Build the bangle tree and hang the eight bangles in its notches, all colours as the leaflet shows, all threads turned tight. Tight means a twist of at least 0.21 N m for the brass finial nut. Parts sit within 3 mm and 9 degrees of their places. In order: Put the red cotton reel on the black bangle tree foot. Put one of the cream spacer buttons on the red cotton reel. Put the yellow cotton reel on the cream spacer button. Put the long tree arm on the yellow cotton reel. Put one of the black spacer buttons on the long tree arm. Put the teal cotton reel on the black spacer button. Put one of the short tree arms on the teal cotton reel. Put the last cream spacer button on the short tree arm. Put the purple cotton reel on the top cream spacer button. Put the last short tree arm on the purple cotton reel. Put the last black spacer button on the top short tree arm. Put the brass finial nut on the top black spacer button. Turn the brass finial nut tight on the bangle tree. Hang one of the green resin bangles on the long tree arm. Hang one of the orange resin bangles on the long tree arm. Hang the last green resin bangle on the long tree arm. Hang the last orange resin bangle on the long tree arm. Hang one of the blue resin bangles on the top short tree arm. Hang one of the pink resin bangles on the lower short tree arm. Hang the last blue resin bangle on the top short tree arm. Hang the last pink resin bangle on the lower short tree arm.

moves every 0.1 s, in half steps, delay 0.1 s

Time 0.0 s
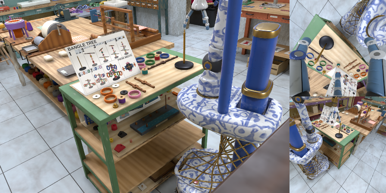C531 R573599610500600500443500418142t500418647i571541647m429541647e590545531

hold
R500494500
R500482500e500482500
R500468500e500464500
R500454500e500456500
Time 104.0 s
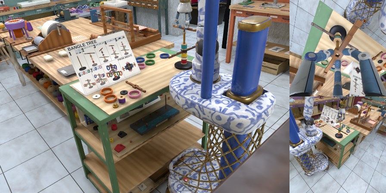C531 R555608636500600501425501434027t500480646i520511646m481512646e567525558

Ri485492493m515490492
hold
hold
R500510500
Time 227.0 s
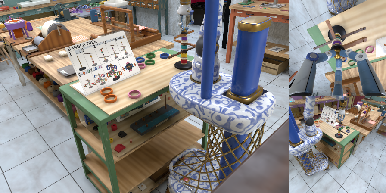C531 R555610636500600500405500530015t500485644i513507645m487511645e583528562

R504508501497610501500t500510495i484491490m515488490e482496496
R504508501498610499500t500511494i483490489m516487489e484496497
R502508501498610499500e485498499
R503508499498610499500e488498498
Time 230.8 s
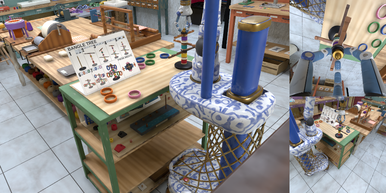C531 R556611636500600501445500583039t500473647i523514647m476514647e579527561

R502500501501390498500
R498500499503390499500
R501500498502390501500e531508509
R501500498500390500500
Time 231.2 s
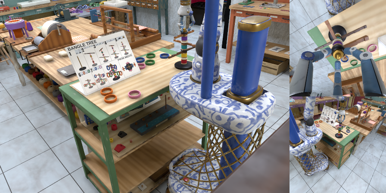C531 R556611636500600500401500515039t500473647i523514647m476514647e584528563

R500500500502390501500
R500500500503390499500e542518514
R501498498503390499500
R500500500502390501500
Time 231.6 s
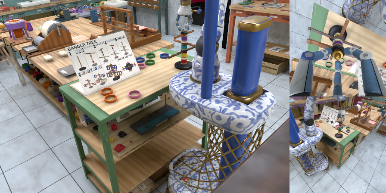C531 R556611636500600500422500437039t500473647i523514647m476514647e592531565

R500500500500390500500
R500500500503400499500
R500500500503436499500
R500500500500478500500
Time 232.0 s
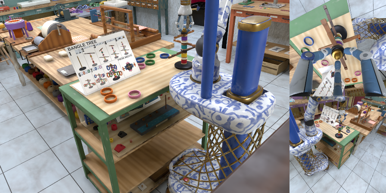C531 R556611636500600500491500400039t500473647i523514647m476514647e602537570

hold
R500500500500500500500
hold
Rt500503500i497498500m503498500
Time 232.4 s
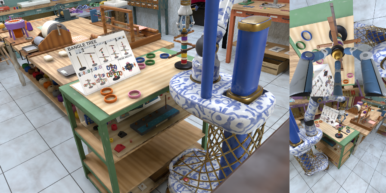C531 R556611636500600500501500400039t500473647i523514647m476514647e603538571

Rt500505500i495497500m505497500
Rt500505500m505497500
Rt500505500i495497500m505497500
Rt500501500i495497500m505497500
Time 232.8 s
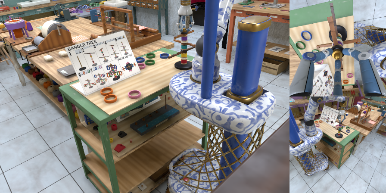C531 R556611636500600500501500400030t500477647i520511647m480512647e603538571

Ri495497500m501499500
Rt500502499i499499499m502499499
Rt500509496i492495495m510494495
Rt500514494i486492492m517491491
Rt500514494i485492492m517490491
R500500500500508500500
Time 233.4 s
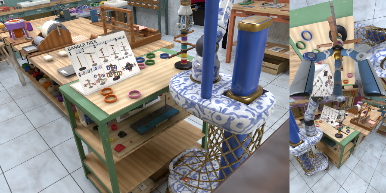C531 R556611636500600500501500400024t500479646i516509646m482510647e603538571

R500500500500546500500
R500500500498586499500
R498500499497606501500i484492491m517488490
R500502500497610501500t500513494i481492490m519486489e458476481
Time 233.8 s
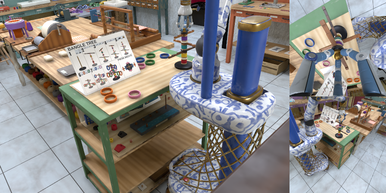C531 R556611636500600500469500405022t500481646i516508646m483511647e599535568

R500502500498612499500t500515493i479492488m520485487
R499502502498612499500t500511496i483495492m515488492
R499504502497612501500t500506498i489499496m509491495
R501508503497612501500i492497496m507495496e471492492
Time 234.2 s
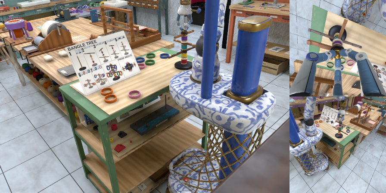C531 R555610636500600500409500459015t500485644i514506645m486509645e589529564

R501508503498610499500t500503499i491496496m509494496e477494494
R501508503498610499500t500504498i490496495m510493495
R504508501497612501500t500505498i488495494m511492494
R504508501497610501500
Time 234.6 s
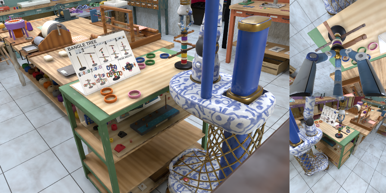C531 R555610636500600501408500540015t500485644i515506645m486509645e582527562

R504508501498610499500t500507497i486494493m512491493
R504510501498610499500i485494492m513490492
R504510499497610501500t500508496i484493491m514490491e493500502
R504510499497610501500t500509496i482493491m515489491e496500501
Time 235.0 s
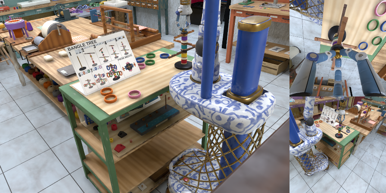C531 R555610636500600501468499595015t500486644i515506645m487510645e578526561

R503510499497610501500t500510495i481492489m516489490e493500502
R503510499498610499500t500511495m517488490
R503510499497610501500t500511494i480492488m518488489
R503510499497610501500
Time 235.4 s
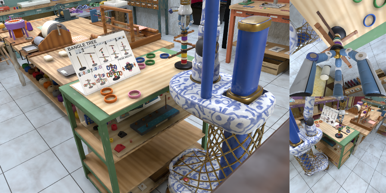C531 R556610636500600501548499588015t500485644i515505645m487510645e576526560

R501510498496610501500
R501510498496610501500
R501510498498610499500
R499510497498610499500
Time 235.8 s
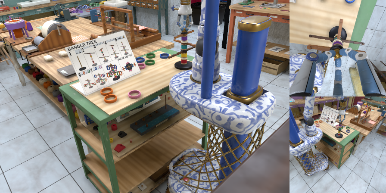C531 R556610636499600500597501523015t500485644i515505645m487509645e573526560

R498510499497610501500e501502504
R500510500497602501500
R500510500498564499500
R497510501498524499500
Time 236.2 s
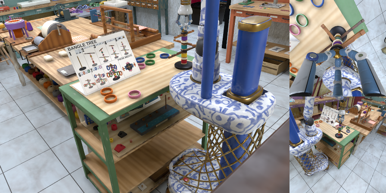C531 R556610636500600501584501446015t500485644i515505645m487509645e572526559

hold
hold
Rm517489489
Rt500507497i486496493m511492493
R499510502500496500500t500496500i499503499m499499499
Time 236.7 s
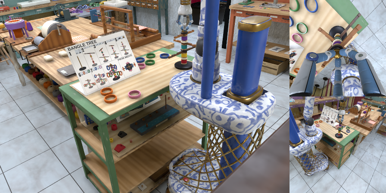C531 R556610636500600500578500437015t500485644i515505645m487509645e572526560

R499510502500490500500t500489502i507508501m491504501
R500510500500452500500t500487503i509509502m490505502
R498508499500412500500t500487504i511508503m489506503
R500502500500392500500t500495501i505503501
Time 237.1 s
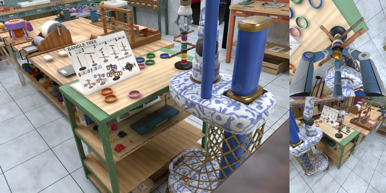C531 R556612636500600501590500457034t500474646i521512646m479512646e572526560

R500500500501388498500t500500499i501500500m498501500
R500500500503390499500t500502499m501499500
R500500500502390501500e514500503
R500500500500390500500
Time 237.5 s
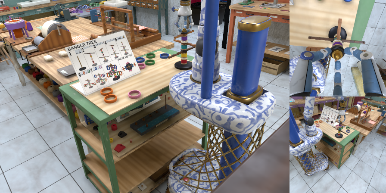C531 R556612636500600501593500538039t500472646i524514647m476514647e573526560

R500500500500388500500
R498500499503388499500
R501500498503390499500
R500500500500390500500e515504505
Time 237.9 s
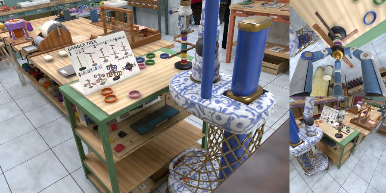C531 R556612636500600501534499594038t500473646i524514647m477513647e576526560

R500500500500390500500
R502500501503388499500
R500500500503388499500e520504505
R500498500500388500500
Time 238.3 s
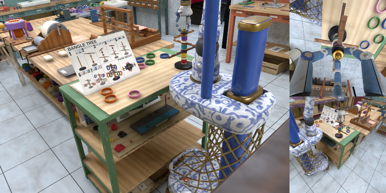C531 R556612636500600501454499589038t500473646i524514647m477513647e578526561

R502498501500390500500
R500500500503390499500
R498500499503388499500
R500500500501390498500e532510511
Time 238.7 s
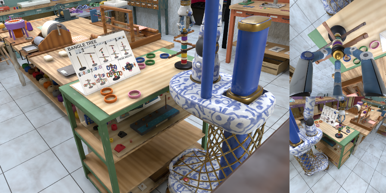C531 R556612636500600501403500525038t500473646i524514647m477513647e582527562

R500500500501390498500
R500500500502390501500
R500500500502390501500
R501500498502390501500e545522518
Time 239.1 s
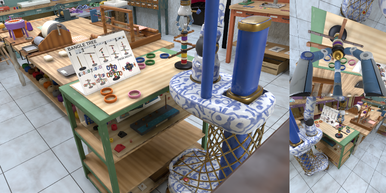C531 R556612636500600500416500446038t500473646i524514647m477513647e589530564

R500500500503390499500
R500500500503390499500
R500500500501396498500
R500500500500434500500
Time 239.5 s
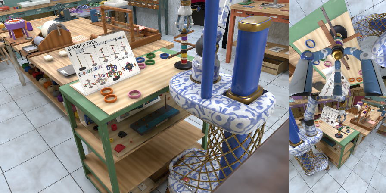C531 R556612636500600500483500401038t500473646i524514647m477513647e599535568

R500500500
R499500497500498500500
hold
Rt500502500i498499500m503499500
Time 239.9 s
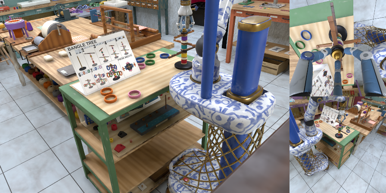C531 R556612636500600500502500400038t500473646i524514647m477513647e603537570

Rt500504500i496498500m505497500
Rt500504500i496498500
Rt500504500i496498500m505497500
Rt500504500i496498500m505497500
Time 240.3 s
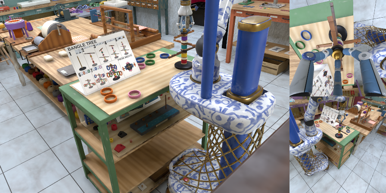C531 R556612636500600500502500400030t500477646i520512647m481511647e603537570

Rt500504500i496498500m503499499
Rt500499500i496497500m500500499
Rt500503498i496498498m506497497
Rt500509496i489494494m514492493
Rt500513495i485492492m518489491
R500498500500508500500i486492492
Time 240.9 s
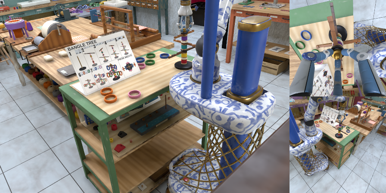C531 R556612636500600500502500400024t500479646i517510646m483510647e602537570

R500500500500546500500
R502500501498588499500m515490492
R501500503497608501500t500514494i486491492m517488490
R501502503497612501500t500515493i484490491m519486489e458476481
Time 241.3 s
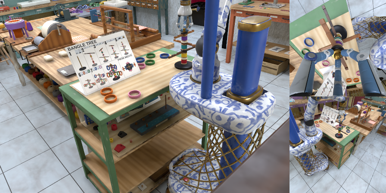C531 R556612636500600500469500405022t500480646i515509645m484510646e598534568

R502502501498612499500t500517492i482488489m520485487
R502502501498612499500t500516492
R502502501498614499500m520484487e465486486
R504504501498612499500t500514493i485489491m518485488
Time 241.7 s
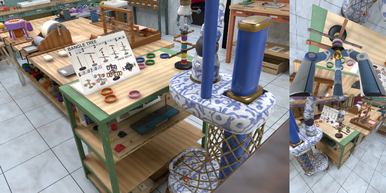C531 R555611636500600500409500458021t500481646i515509645m485510646e588529564

R506508502498612499500t500508497i487492493m515490491
R506508500498612499500t500508496i486492492m516489490
R504508499497612501500t500509496i485491492m517488490e482496496
R504508499497614501500t500510495i484490490m517487489e486498497
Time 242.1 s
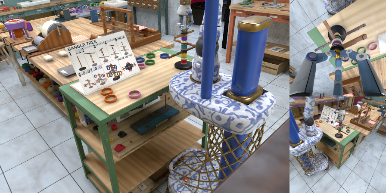C531 R555611636500600501408499539015t500485644i513508645m487510645e582527562

R505508498498612499500t500511495i483490490m518487488e485498499
R503510497496612499500
R503510497496612501500
R503510497497612501500
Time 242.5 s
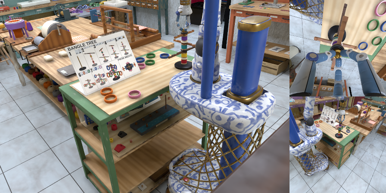C531 R555611637500600501468499595015t500485644i514508645m488510645e578527561

R503510497497612501500
R501510496497612501500
R501510498497612501500
R501510498497612501500
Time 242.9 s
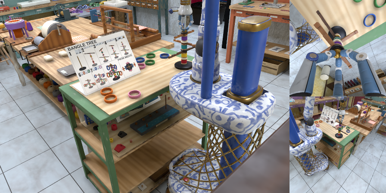C531 R556611637500600501548499588015t500485644i514508645m488510645e575526560

R499510497497612501500e499500502
R499510497497612501500
R498510499497612501500
R498510499497612501500
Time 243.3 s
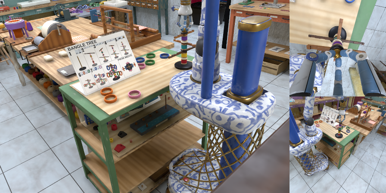C531 R556611636500600501597500523015t500485644i514508645m488509645e574526560

R498510499497612501500
R497510501498604499500
R497510501498566499500
R497510501500524500500
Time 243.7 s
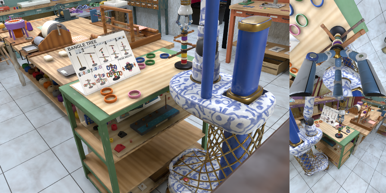C531 R556611636500600501584500445015t500485644i513508645m487509645e572526560

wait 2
Rt500511494
Rt500506496i489494493m512491492
Rt500496500i501500499m499499498
R499510504497492501500t500489502i509505502m491504501
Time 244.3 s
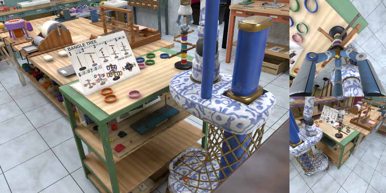C531 R556611636500600501577501437015t500484644i513508644m487509645e571525559

R497508503500454500500t500488503i511506503m489505502
R497508501500412500500t500486504i512506503m488506503
R500504500501394498500i505503501m494503501e513502505
R500500500502390501500t500499500i501501500m499501500
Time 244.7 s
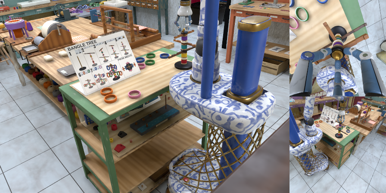C531 R556612636500600500597500475040t500471647i524514647m476514647e572526560

R500500500502388501500t500502500m501499500
R500500500501390498500i499499500
R500498500501390498500
R500498500502388501500
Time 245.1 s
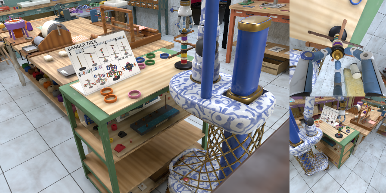C531 R556612636500600500584500555039t500472647i524514647m476514647e574526560

R500500500502388501500e514502503
R500500500500390500500
R502500501501390498500
R500500500503390499500
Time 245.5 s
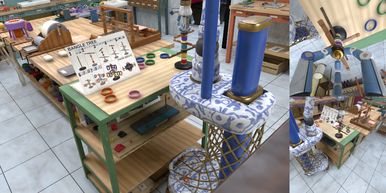C531 R556612636500600500515500599038t500473647i524513647m476513647e576526561

R498500499502390501500
R500500500500388500500e519504507
R502500501501390498500
R500498500503390499500
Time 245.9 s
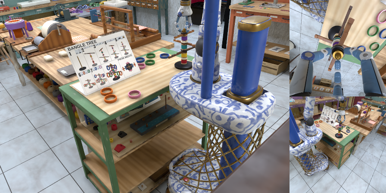C531 R556612636500600500437500578038t500473647i524513647m476513647e579527561

R498498499502390501500e523506506
R500500500500390500500
R502500501501390498500
R501500498503390499500e531510509
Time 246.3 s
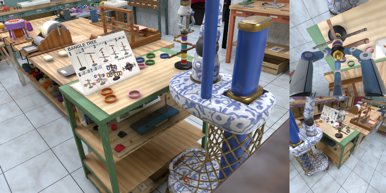C531 R556612636500600500400500506038t500473647i524513647m476513647e584528563

R499500497502390501500
R502498501502390501500
R500498500503390499500
R500500500503390499500
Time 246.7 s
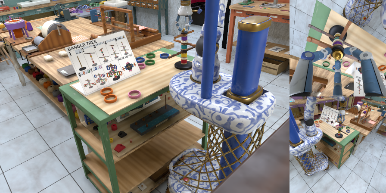C531 R556612636499600500428500431038t500473647i524513647m476513647e591531565

R500500500503390499500e551528524
R500500500500398500500
R500500500500436500500
R500500500500476500500
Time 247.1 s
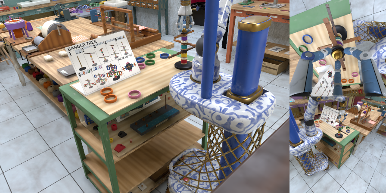C531 R556612636499600500496500400038t500473647i524513647m476513647e601536569

hold
hold
Rt500503500i497499500m503499500
Rt500506500i495497500m505498500
Rm505498500
